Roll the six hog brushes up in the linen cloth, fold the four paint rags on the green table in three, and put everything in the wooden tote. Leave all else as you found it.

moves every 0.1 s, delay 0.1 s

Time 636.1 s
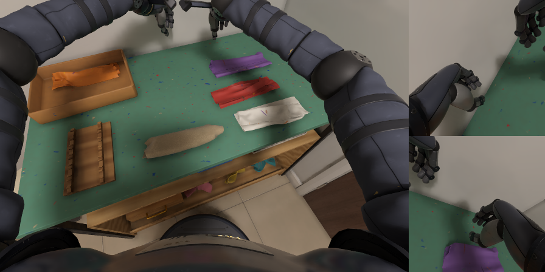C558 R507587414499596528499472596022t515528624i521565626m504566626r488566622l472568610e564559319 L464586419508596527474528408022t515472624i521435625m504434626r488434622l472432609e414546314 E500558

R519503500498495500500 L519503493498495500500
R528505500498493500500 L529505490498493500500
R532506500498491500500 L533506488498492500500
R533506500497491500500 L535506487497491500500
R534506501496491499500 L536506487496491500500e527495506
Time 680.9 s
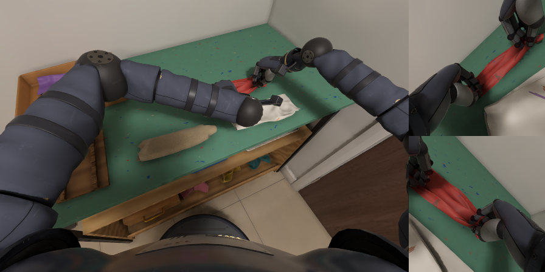C558 R550617380493600506440490580000t516544623i528552625m503551624r488547622l472549609e612575292 L514617359486593535525538411000t516456622i521443625m504442625r487446622l473445609e449559319 E500558

L500496498t499515503i500491501m500491501r500491501l499490502
L500493500499500500500t499522502i500483500m500487500r500482500l499483501
L499489503498500499500t499522501i500483500m500483500r500479500l500483500
L498488506495500497500t500518500i500488500l499486499
L496490511492500496500t500508500r500492500l501491499
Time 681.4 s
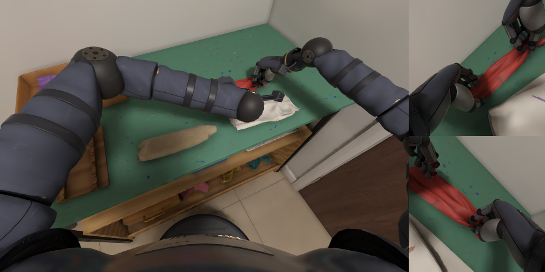C558 R549617380493600506440490580000t516544623i528552625m503551624r488547622l472549609e611575292 L514614359487593534525536410031t515476625i521429625m504430625r487431622l472430610e448557319 E500558

L495492514491500495500t500502500
L495494515490500495500
L495495515491500495500
L495496515492500496500
L494500513494500497500
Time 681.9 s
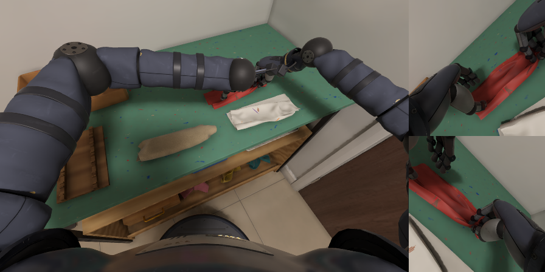C558 R550617380493600506440490580000t516544623i528552625m503551624r488547622l472549609e612575292 L511610366496599516528517405045t515483624i521423626m504423625r487423622l473421609e442555320 E500558

L495505511
L497509507
L498510504
L499509502
L500508500
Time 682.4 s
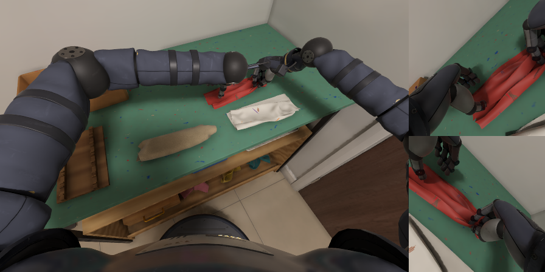C558 R550617380493600506440490580000t516544623i528552625m503551624r488547622l472549609e612575292 L510614370498599512528512405045t515483624i521423626m504423625r487423622l473421609e440557320 E500558

L500506500
L500503500
hold
hold
L498500504
L496500508
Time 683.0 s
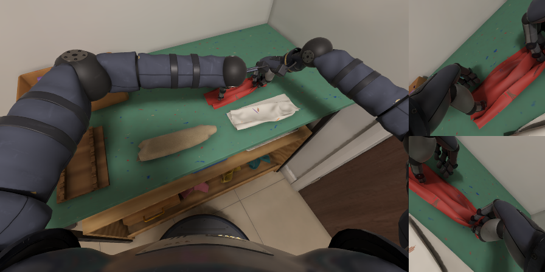C558 R550617380493600506440490580000t516544623i528552625m503551624r488547622l472549609e612575292 L510616370498599512528512405045t515483624i521423626m504423625r487423622l473421609e440559319 E500558

L496500509
L496500508
L496500508
L496500509
L496500509
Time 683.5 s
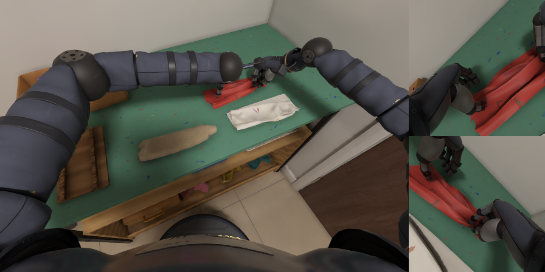C558 R550617380493600506440490580000t516544623i528552625m503551624r488547622l472549609e612575292 L508616374498599512528512405045t515483624i521423626m504423625r487423622l473421609e439559319 E500558

L496500508
hold
hold
L500501501
hold
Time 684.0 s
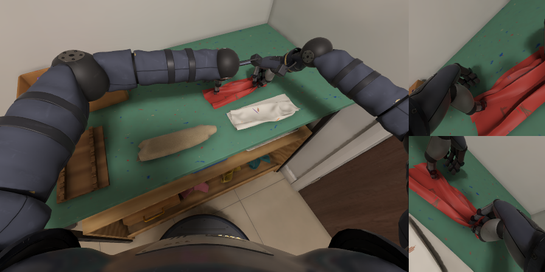C558 R550617380493600506440490580000t516544623i528552625m503551624r488547622l472549609e612575292 L506616377498599512528512405045t515483624i521423626m504423625r487423622l473421609e439559319 E500558

L500500500
Lt500498500i500502500m500501500r500501500
L500497500t500494500i500506500m500505500r500506500l500509500
L500491500l500510500e500492501
L501487497t500495500i500506500m500505500r500506500l500504500e499489501
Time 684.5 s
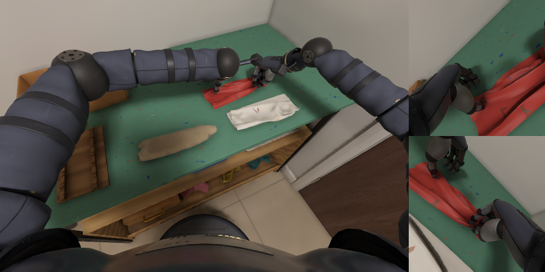C558 R550617380493600506440490580000t516544623i528552625m503551624r488547622l472549609e612575292 L506615377498599512528512405039t515480624i521427626m504426625r487426622l473425609e439559319 E500558

L503486491t500496500i500505500m500505500r500505500l500503500
L506489486t500496500m500505500
L507493483t500497499i500503499m500501500r500506500l500506500
L508496481t501487497i500509498m500503499r500506500l500506500
L509498480t500496499i500503499m500501500r500500499l500499500
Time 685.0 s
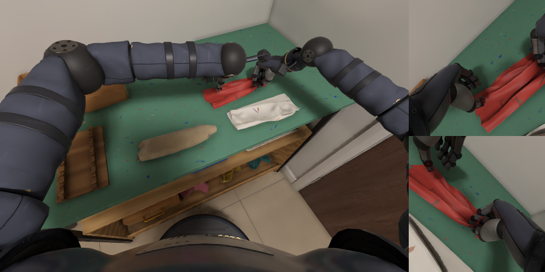C558 R550617380493600506440490580000t516544623i528552625m503551624r488547622l472549609e612575292 L509608371498599513528513405026t515474624i521434625m504432625r487434622l472432609e439555320 E500558

L509501480t501491498i500505499m500503499r500497500l500497500
L509504480t499505502i500495501m500500501
L508507482e506501500
L506510485
L505512490
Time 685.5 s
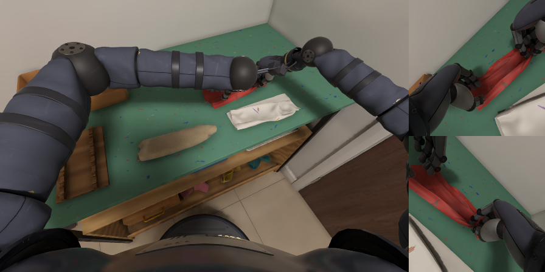C558 R550617380493600506440490580000t516544623i528552625m503551624r488547622l472549609e612575292 L513610360498599513528513405023t515471624i521434625m504433626r487432622l472431609e441555320 E500558

L503514495
L500512499
L500510500
L500506500
L500502500
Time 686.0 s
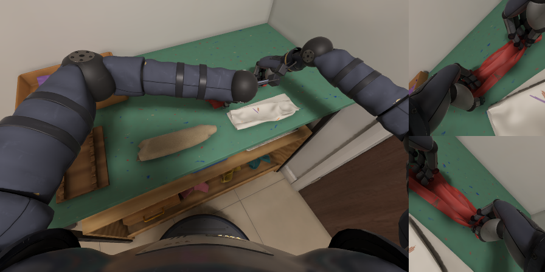C558 R550617380493600506440490580000t516544623i528552625m503551624r488547622l472549609e612575292 L515616358498599512528513405024t514472625i521433625m504433626r487432622l472431609e443559319 E500558

Lt501501500
hold
Lt501502500
L499502502
L498502505
L497502507
L496502508
L495502508
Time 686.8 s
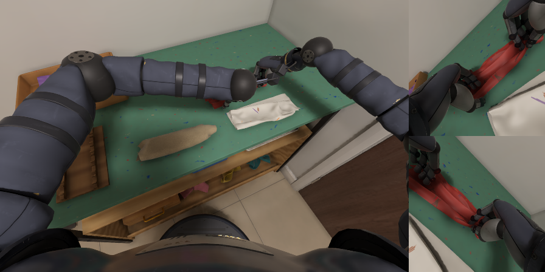C558 R550617380493600507440490580000t516544623i528552625m503551624r488547622l472549609e612575292 L514616359498599512528512405028t515477625i521433625m504433626r487432622l472431609e442559320 E500558

L495502508t501495499
L496502508t500494499
L496502508t500494499
L497502506t499495499
hold
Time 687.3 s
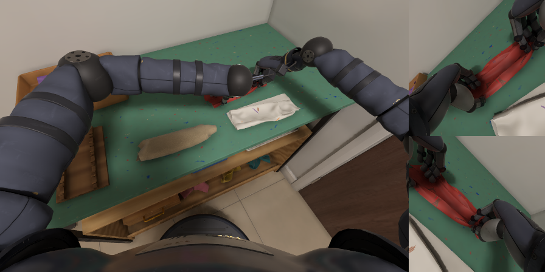C558 R550617380493600506440490580000t516544623i528552625m503551624r488547622l472549609e612575292 L512616363498599512528512405027t516475624i521433625m504433626r487432622l472431609e441559319 E500558

hold
Lt499497500
Lt499498500i500501500m500502500r500502500l500501500
Lt500496500i500505500m500506499r500506500l500505500
L499501501499500500500
L499501501498500499500i500504500m500504500l500504500
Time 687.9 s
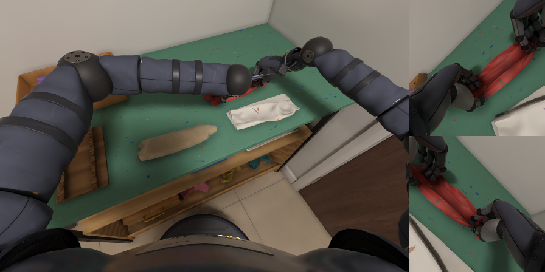C558 R550617380493600506440490580000t516544623i528552625m503551624r488547622l472549609e612575292 L512616363498599512528512405021t515472624i521436625m504437625r487436622l472433609e441559319 E500558

L500501501498500499500t499500500i500501500m500500501r500504500l500505500
L500500500498500499500t501488497i500507498m500503499r500505500l500506500
L500500500498500499500t502477492i500513496m500506497r500505500
Lt502475491i500514495m500507497l500503500
Lt501486494i500508497r500503500l500502500
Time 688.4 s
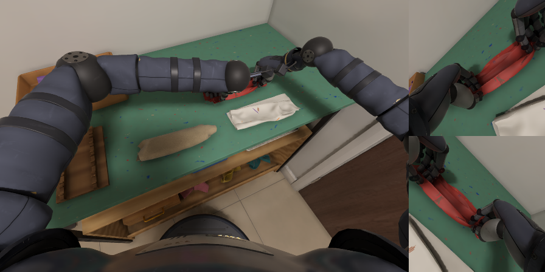C558 R550617380493600506440490580000t516544623i528552625m503551624r488547622l472549609e612575292 L512617363500600508528508404001t516459621i521444624m504442624r487443622l472441609e440560319 E500558

Lt500492497i499505498l500502500
Lt500497499i499504499m500502500r500502500l501502500
Lt499501501i500502500m500501501r500502499l501502500
Lt500492497i500507498m500503499
Lt502481491i499512495m501507497l500502500
Lt503477489i499514494m501508497r500501500
hold
